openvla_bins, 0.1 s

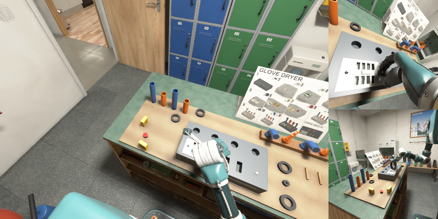R 201 192 649, 0 61 79, 78 -50 39, 19, tips 13 30 124, 24 65 125, 6 63 125, -10 41 57, -22 41 52. Base. Camera 731, 0 -62 -79

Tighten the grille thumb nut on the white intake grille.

128 128 128 128 129 128 58 128 127 128 128 130 128 128 129 128 128 128 128 128 128 128 128 128 128
